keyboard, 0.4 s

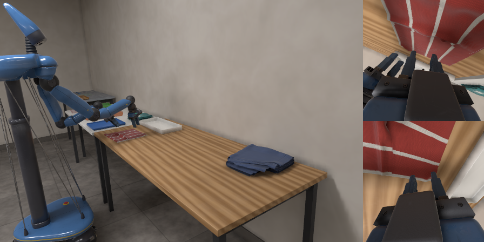R -406 531 2058, 9 98 20, 44 -22 87, 36. L -565 529 2074, 61 79 12, -51 27 82, 36. Base. Camera 628, -1 24 97, 100 5 0

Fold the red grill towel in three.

R> d16 r12 k2 q13 l5 L> d7 r13 w57 i2 q3 j6
